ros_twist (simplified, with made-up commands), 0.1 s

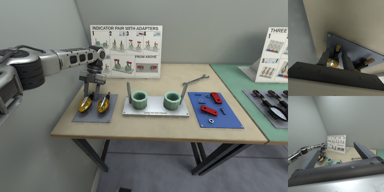R 347 -313 453, 73 68 -7, 68 -73 -5, 110. L 487 336 28, -51 17 -84, 11 -96 -26, 39. Base. Head 8 44. Camera 121 12 422, 71 10 -70, 14 -99 0

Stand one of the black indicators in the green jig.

right_twist: {linear: {x: 0.000, y: 0.000, z: 0.000}, angular: {x: 0.00, y: 0.00, z: 0.00}}
right_gripper: {position: 0.110}
left_twist: {linear: {x: 0.000, y: 0.000, z: 0.000}, angular: {x: 0.00, y: 0.00, z: 0.00}}
left_gripper: {position: 0.000}
cmd_vel: {linear: {x: 0.000, y: 0.000}, angular: {z: 0.00}}
head: {pan: 0.00, tilt: 0.00}
